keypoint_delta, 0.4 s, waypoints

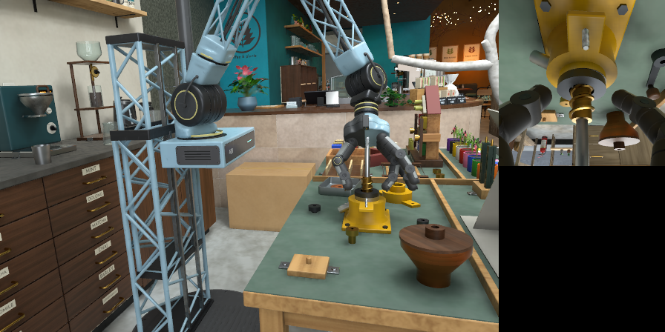R 275 249 882, -13 87 -48, 95 -3 -31, 66, tips 0 -46 176, 30 105 171, 0 44 178, -30 104 171. Camera 349, -1 21 98, 100 6 0

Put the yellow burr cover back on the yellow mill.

R573501618524501454588500543t500485500i500519486m500515500r500520487
